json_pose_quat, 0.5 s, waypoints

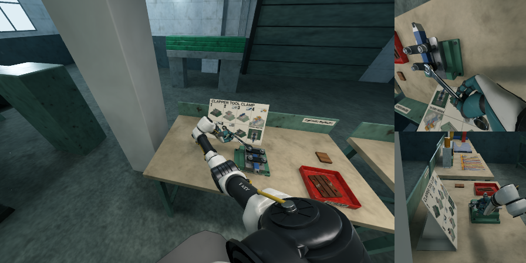R 476 -569 1015, -6 -99 -11, -17 12 -98, 0, tips 22 45 121, 24 61 125, 4 55 121, -10 40 66, -21 39 60. Base. Camera 63 -46 1568, 65 -41 -65, -53 -85 0
{"arm": {"position": [0.476, -0.569, 1.015], "rotation": [0.080, 0.043, -0.744, 0.662], "gripper": 0.000, "thumb": [0.022, 0.045, 0.121], "index": [0.024, 0.061, 0.125], "middle": [0.004, 0.055, 0.121], "ring": [-0.010, 0.040, 0.066], "little": [-0.021, 0.039, 0.060]}, "base": [0.000, 0.000, 0.000]}

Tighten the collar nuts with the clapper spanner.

{"arm": {"position": [0.477, -0.582, 1.017], "rotation": [0.091, 0.026, -0.744, 0.661], "thumb": [0.019, 0.065, 0.110], "index": [0.021, 0.047, 0.120], "middle": [0.005, 0.047, 0.117], "ring": [-0.010, 0.040, 0.067]}, "base": [0.000, 0.000, -0.001]}
